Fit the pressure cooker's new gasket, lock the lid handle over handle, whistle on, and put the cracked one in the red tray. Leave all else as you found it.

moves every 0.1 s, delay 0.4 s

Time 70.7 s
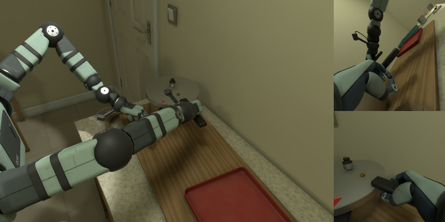C538 R520647435471570565589496545007t514529604i518555605m504540602r490547603e470597336 L478662425546587481419550531000t515469590i516453591m506463563r492466556e393584466

R489498494502508501500e503497492
R486498494502510500500e501494492
R483498494503512500500e500492495
R480498494503514501500e499492497
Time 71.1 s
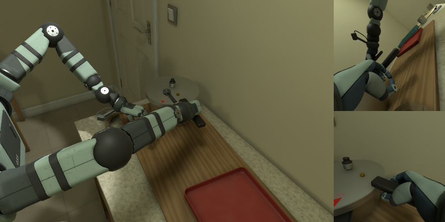C538 R519647434472571565590496543006t514529604i518555605m504540602r490547603e470595335 L478662425546587481419549531000t515469590i516453591m506463563r492466556e393584466

R479498495502515501500e498494503
R478499496502515501500e496494509
R476499498502516501500e494496514
R476499500502516501500e493499519
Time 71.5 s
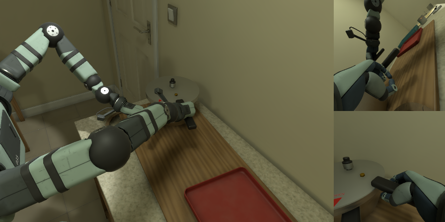C538 R514647433483571569596495528006t514529604i518555605m504540602r490547603e470591331 L478662425546587481419549531000t515469590i516453591m506463563r492466556e393584466

R476499502502515501500e491501526 Li500499501
R475499503502515500500e488502530
R476499504503514500500e486503531 Li499498501
R478498505503513500500t501514495m500498498e485506532
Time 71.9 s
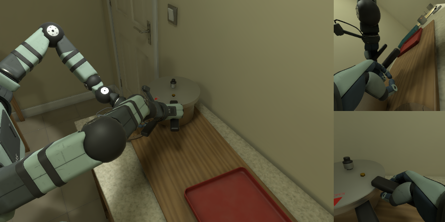C538 R507647432498571571600496507006t514529604i518556605m504540602r490547603e468586334 L478662425546587481419549531000t515469590i516453591m506463563r492466556e393584466

R481498506502511500500e485507529 Li499497501
R483499505502509500500e486507526 Li499496501
R484499505502508500500e486507525
R483499506502508500500i499485495m500498500r501494497e485508525 Li499495501
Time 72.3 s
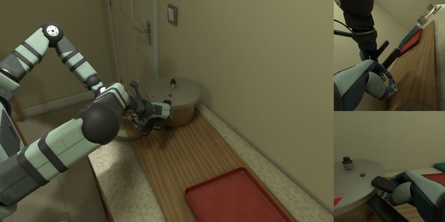C538 R498647432516571569598496481006t513529603i518556605m504540602r490547603e463586345 L478662425546587481419550531000t515469591i516454591m506463563r492466556e393584466

R483499507502508500500t503518492i499488496m500500501r501493497e482505524
R483499507502507500500e481504524 Li499494501
R483500507502505500500t504517493r501491497e483503520
R485500506503504500500e485501516 Li499493502
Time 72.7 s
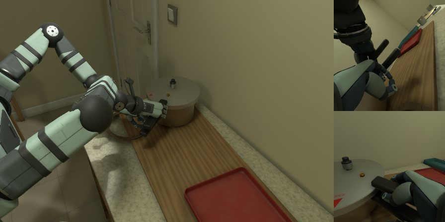C538 R494647434526571566594496467006t512530603i518556605m504540601r489551604e457587354 L477662425547586481420550531000t515469591i516455591m506463563r492466556e392584467

Rr501488496e488503512
Li499492502
Li498492502
Rr501488496 Li498491502
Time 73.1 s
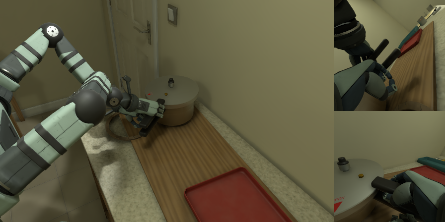C538 R492647435532571563591495458005t510532602i518556605m504543603r489559605e452588360 L477662425547586480420551531000t515469591i516455591m506463563r492466556e392584467

R490500503502500501500 L504498498501500501500
R497500500502495501500r501489497
R503502498500491500500t504512496i500491498m500498499r500493498 L503497499
R503501497501494499500t500504499i500496500m500499500r500498500 L499497500
R500500497502498500500t498499500i500499500m500501500r500502501 L492498502
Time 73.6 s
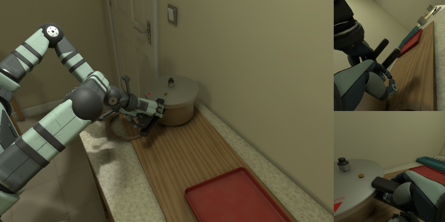C538 R491647435533570563590495457005t510532602i517556605m504543603r489562605e451587361 L477662425547586480420551531000t515469591i516454591m506463563r492466556e392585467

Ri500500499 L484498507i501504499
Rt499500499i500500499r500502500 L478497511500499501500t500504500i501502499
Rt500499500m500501500 L477494514500497502500t500507500i500498498
Rt500497500i500502500m500503500r500504499 L477490517500495503500t499510500i499493499
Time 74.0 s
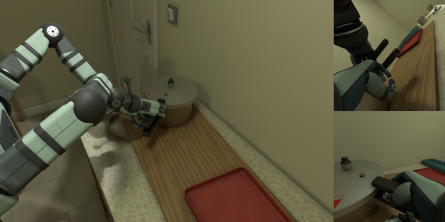C538 R492647435527571564594495466006t512531602i517558605m504543604r489561604e454586357 L477662425547586481420551532001t515469591i514446593m506463563r492466556e392584467

Rt501491501i501506500m500509500r501506499 L478485522500491504500t499511501i498491500
Rt502486501i501511500m500516500r501506498 L478481526500487506500t499512500i499490500
Rt502484502i501513500m500518501r501507498 L478477529500485507500t499509500i499492500
Rt501485501i500511500m500518501r501510498 L478476532500484507500
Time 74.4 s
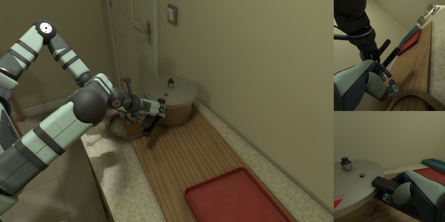C538 R492647435527571565594495466010t510530602i517560605m504545604r489564604e454585357 L469660430546587482418549530003t515472590i515448592m506463563r492466556e384582470

Rt501488501i500508500m500514501r500512498 L478475533500484508500
Ri500503500r500510498 L478475532500485508500
L483480525500488506500
Ri500498500r500502500 L488485517501491504500
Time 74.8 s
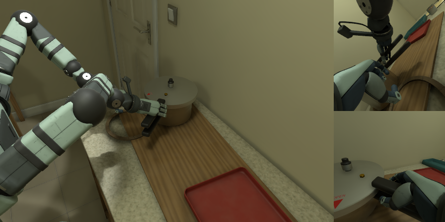C538 R492647435527571565594495466035t512517604i518570605m504559604r490571602e454585356 L459652442541590489411543514022t514485591i514436592m506463563r492466556e369573469

Ri500497500 L490488514501492504500
Ri500497500r500498501 L491490513500493504500e504478477
Rr500497501 L489487517500492504500e525461452
Rr500495501 L484481523500489505500e537457435
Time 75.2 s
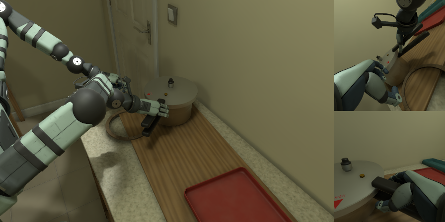C538 R492646435527571565594495466057t512506605i518577605m504573605r490583600e454585356 L450643456533594497406533494025t513487591i513434592m506463563r492466556e355563463

R500501498r499496501 L481476527500487506500e535469438
R500498498r499496501 L481476529501486506500e527483452
R500494499 L482479527500487506500e519492467
R499488499 L486485520500491504500e516496479
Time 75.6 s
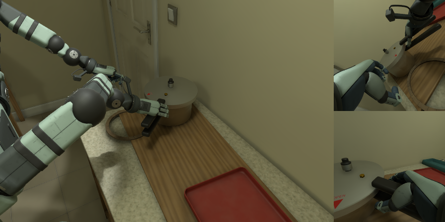C538 R492647435527571565594495466056t512505605i518574605m504573605r490582601e454585356 L445638464528596500405527482025t513487591i513434592m506463563r492466556e357551450

R499483499r500499500 L491490511500495502500e513499488
R499480498r500498500 L496495504
R500479498r500497500 L499498500501499501500
R500480498
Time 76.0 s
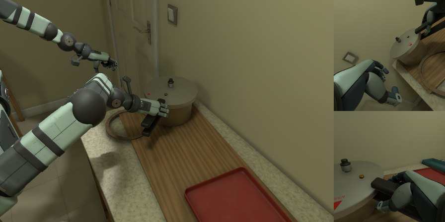C538 R492645435527571565594496466056t512505605i518574605m504573605r489577602e454585356 L437629477518598505409518463025t513487591i513434592m506463563r492466556e368542427

R500482498 L499500498500500500500
R499487499
R499492499
L500499498
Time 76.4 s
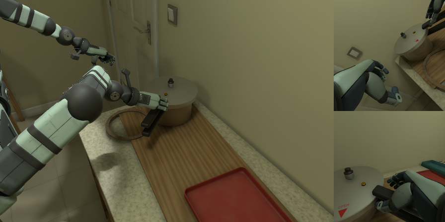C538 R492637435527571566594496466056t512505605i518574605m504573605r489575602e453581354 L435626481515599506410517459025t513487591i513434592m506463563r492466556e371541424

R500499498
hold
hold
hold
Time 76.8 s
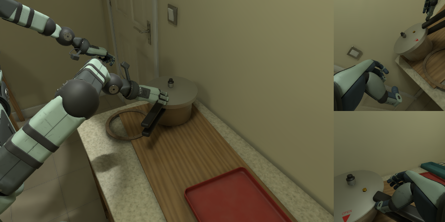C538 R492632435527571566594496466056t512505605i518574605m504573605r489574602e452578353 L435626480515599506410516459025t513487591i513434592m506463563r492466556e371541424

L499499499
hold
R500500499
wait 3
Rt500499500i499501500m500498500
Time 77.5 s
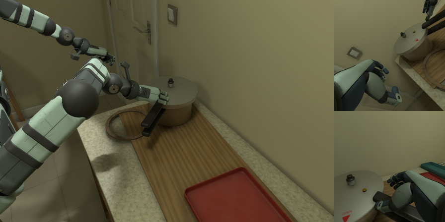C538 R492632435527571566594496466056t512505605i518574605m504573605r489574602e452578353 L435626480515599506410516459025t513487591i513434592m506463563r492466556e371541424

Rt500495500i498505500m500487495r500491498
Rt500490500i496511500m500471482r501475489
Rt500487499i496513499m501469467r502463470
Rt500489498i497510498m502478467r502470459
Rr502486466
hold
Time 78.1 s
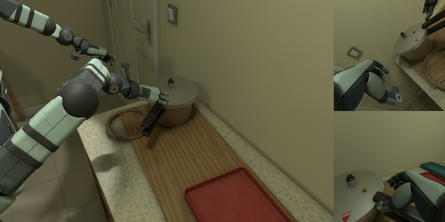C538 R492632435527571566594496466056t512504605i517575605m504569604r489572602e452578353 L435626480515599506410516459025t513487591i513434592m506463563r492466556e371541424

Rm500499495r500500493
Rm500500496r500500498
R499499498t500507502i499498501
R498498498499498500500t501510498i500494500
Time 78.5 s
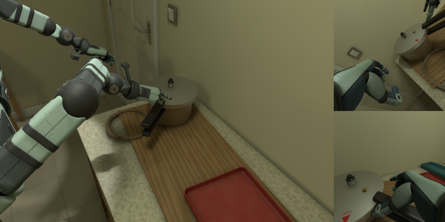C538 R492632435527571566594496466059t512491603i513588604m505537568r491534562e452578353 L435626480515599506410516459025t513487591i513434592m506463563r492466556e371541424

R495495498497495499500t501513493i500491496
R488493497494492499500t500513488i500490491
R482492497491489500500t500511488i500491488
R479492497490487500500t500506493i500491490
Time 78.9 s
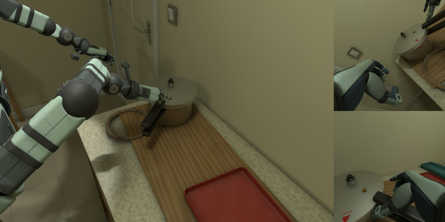C538 R492632435527571566594496466059t512491603i513587605m505537563r492534556e452578353 L435626480515599506410516459025t513487591i513434592m506463563r492466556e371541424

R478494497489486499500t500504497i500496494
R480496497489486499500t500503499i500496498
R482497497489486499500t500504499i500499499e502496494
R481498497489486500500t501507499i501495499m500500498r500500498e501497495
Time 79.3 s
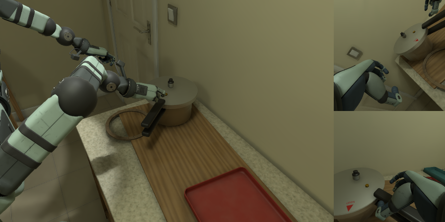C538 R487630435519576562597493478035t513508594i513573597m505537563r492534556e452574351 L435626480515599506410516459025t513487591i513434592m506463563r492466556e371541424

R478499497489486500500t500501500i500499500m500500499r500500499
R475498497490485499500t500503500i500496500m500500499
R473498497490485499500t500497501i500501501m500500501r500500501
R473499497489486500500t500498500
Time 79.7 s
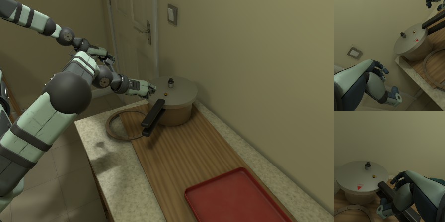C538 R478628434508586551599489501027t513512590i513567591m505537563r492534556e451570348 L435626480515599506410517459025t513487591i513434592m506463563r492466556e372541424

R473500497489486500500
R474502498489486500500
R476504498489486499500
R477506497489486499500
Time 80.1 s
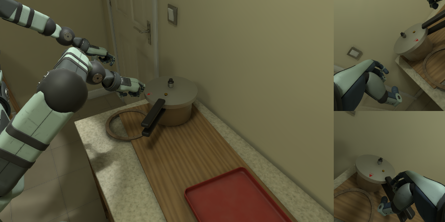C538 R467628433499593537596491525022t513516590i513564591m505537562r492534555e449567346 L435626480515599506410516459025t513487591i513434592m506463563r492466556e371541424

R478511497490487500500
R480519498491488500500
R481528498492490500500
R485538498494492500500e504517515
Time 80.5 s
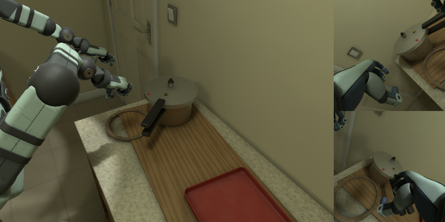C538 R456629432493598520588496547025t513513590i513566592m505537562r492534555e445565348 L435626480515599506410516459025t513487591i513434592m506463563r492466556e371541424

R489546498495493499500e507523516
R493549499496494500500
R496550499496495500500
R497547499497495499500
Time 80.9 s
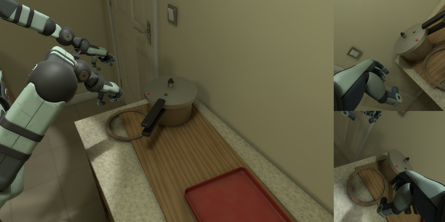C538 R447638431491600504578504562025t513513590i513566592m505537562r492534555e444566352 L435626480515599506410516459025t513487591i513434592m506463563r492466556e372541424

R497543499497495499500
R498531499498497500500
R498518498499498500500
R499508498
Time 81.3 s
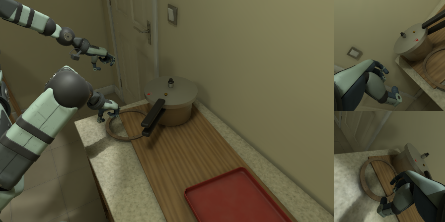C538 R443656431492600497573508568025t513513590i513566592m505537562r492534555e446577359 L435626480515599506410516459025t513487591i513434592m506463563r492466556e371542424

hold
hold
hold
hold
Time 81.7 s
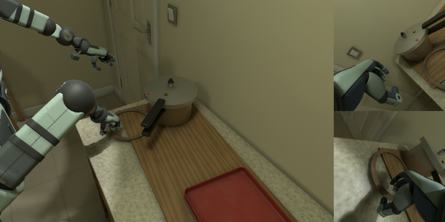C538 R442674431493599492568511572025t513513590i513566592m505537562r492534555e447585364 L435626480515599506410516459025t513487591i513434592m506463563r492466556e371542424

R500500499
R500503498
R500506498
R499509498
R499509499
R499505499
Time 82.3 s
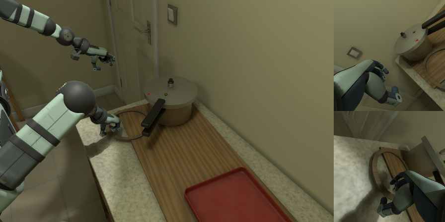C538 R442675431493599492568511572025t513513590i513566592m505537562r492534555e447585364 L435626480515599506410516459025t513487591i513434592m506463563r492466556e371542424

R500502498
R500502498
hold
R499501499
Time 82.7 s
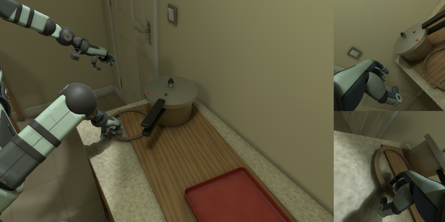C538 R442678430493599492568511572025t513513590i513566592m505537562r492534555e447587365 L435626480515599506410516459025t513487591i513434592m506463563r492466556e371542424

R499501499
R500501499
hold
R500501498
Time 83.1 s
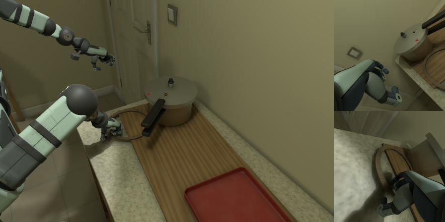C538 R442679430493599492568511572025t513513590i513566592m505537562r492534555e447588365 L435626480515599506410516459025t513487591i513434592m506463563r492466556e371542424

hold
R499500499
hold
hold
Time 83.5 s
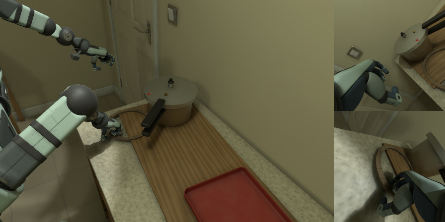C538 R443680430493599492568511572025t513513590i513566592m505537563r492534555e447588365 L435626480515599506410516459025t513487591i513434592m506463563r492466556e371542424

hold
R500498499
R500496498e504503498
R500496498e506505497
R500497499e505505498
Re503504499
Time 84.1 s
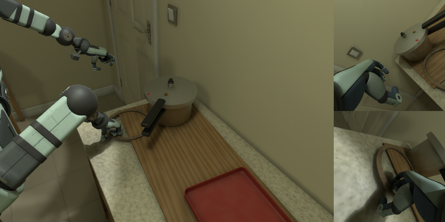C538 R442681430493599492568511572025t513513590i513566592m505537562r492534555e447589365 L435626480515599506410516459025t513487591i513434592m506463563r492466556e371542424

hold
hold
Rt500501500i500498500
R500499498t500504500i500495500
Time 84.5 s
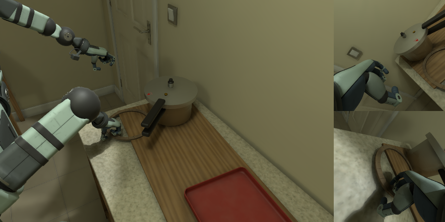C538 R443679430493599492568511572025t513513590i513566592m505537562r492534555e449590364 L435626480515599506410516459025t513487591i513434592m506463563r492466556e371541424

hold
Ri501495500
Ri501495500
Rt501502500i501495500
Ri501495500
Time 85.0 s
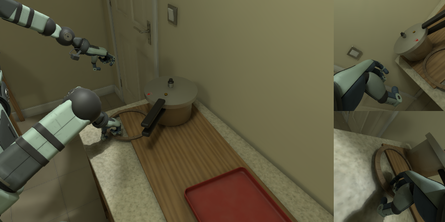C538 R443679430493599492568511572023t513514590i513564592m505537563r492534555e449590364 L435626480515599506410516459025t513487591i513434592m506463563r492466556e371542424

Rt500504500i500495500
Rt500504500i500495500
Rt500504500i500495500
Rt501504500i500501500
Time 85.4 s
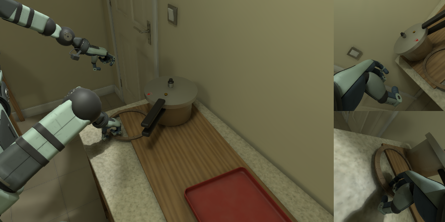C538 R443679430493599492568511572017t514518590i514558592m505537562r492534555e449590364 L435626480515599506410516459025t513487591i513434592m506463563r492466556e371542424

Rt501504500
hold
Rt500503500
Rt500503500
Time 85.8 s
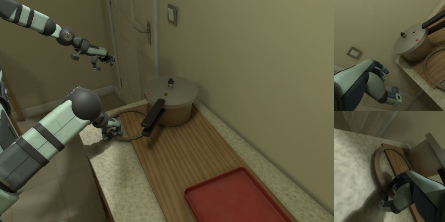C538 R443679430493599492568511572010t514522590i515552592m505537562r492534555e449590364 L435626480515599506410516459025t513487591i513434592m506463563r492466556e371542424

Rt500503500
Rt500500499i500497499
Rt500505496i501492496m500500498r500500498
Rt501512493i503486492m500500497
Rt502516491i503484490r500500497
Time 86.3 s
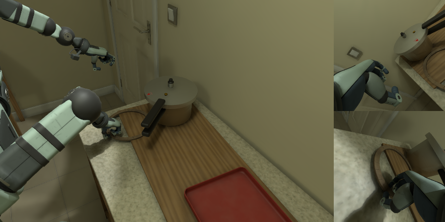C538 R443679430493599492568511572006t515527591i515555592m505537563r492534555e449590364 L435626480515599506410516459025t513487591i513434592m506463563r492466556e371542424

Rt502515492i503485491m500500497
Rt502516492i502484491r500500498
Rm500500497r500500498
Rr500500498
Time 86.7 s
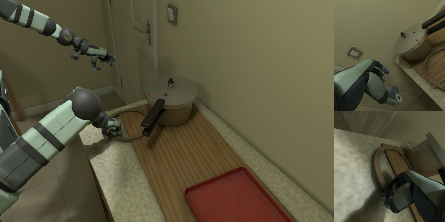C538 R443679430493599492568511572003t515529589i516551591m505537560r492534554e449590364 L435626480515599506410516459025t513487591i513434592m506463563r492466556e371542424

Ri503484490m500500497r500500498
hold
R499497499m500500498r500500498
R499495499
R496490499t504516491m500501498r500501498
R492484499
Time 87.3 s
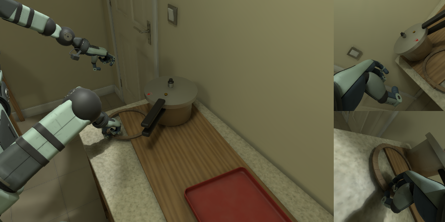C538 R443679430493599492568511572002t514529589i516551591m505537556r492534550e449590364 L435626480515599506410516459025t513487591i513434592m506463563r492466556e371542424

R487476500
R484468500
R486461499502500499500r500501499
R490456499503500498500
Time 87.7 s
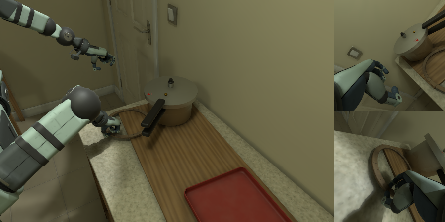C538 R442677430493599492568511572002t514529589i515551591m505537554r492534548e449589364 L435626480515599506410516459025t513487591i513434592m506463563r492466556e371542424

R495452499503500497500
R498451498503500497500
R499450498503500497500e493477486
R499450498503500497500
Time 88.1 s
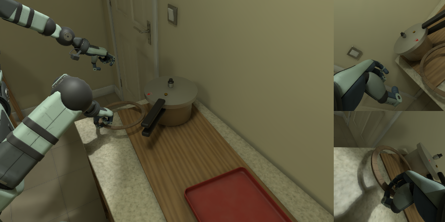C538 R436664431493600493568510573002t514529589i515551591m505538553r492535547e445580363 L435626480515599506410516459025t513487591i513434592m506463563r492466556e371542424

R499453499503500497500e484474485
R499458499503500497500e483476486
R499468498
R500480498502500499500
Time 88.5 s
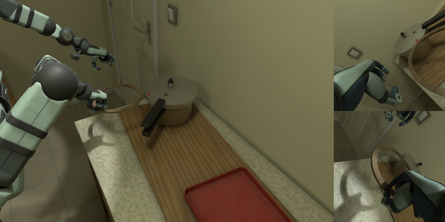C538 R435643431498600498568503573002t514529589i515551591m505538553r492536547e441569357 L435626480515599506410516459025t513487591i513434592m506463563r492466556e371542424

R500491499
R500496499
hold
hold
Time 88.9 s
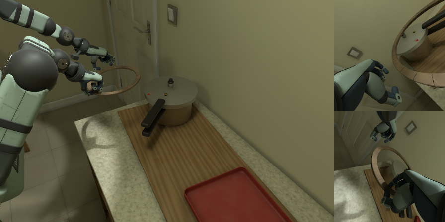C538 R435625431501600501568498573002t514529589i515551591m505538553r492536547e435559351 L435626480515599506410517459025t513487591i513434592m506463563r492466556e371542424

R505499494500503499500
R513499488500505499500
R523498479501508500500e505492484
R533497472501512500500e507491479
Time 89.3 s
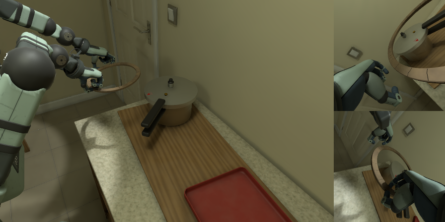C538 R435622431502600502568497573002t514529589i515551591m505538553r492536547e435558350 L435626480515599506410516459025t513487591i513434592m506463563r492466556e372542424

R538496468501514499500e510494479
R540496467501514499500e506492478
R540496466500514499500e505492478
R540495466500515499500
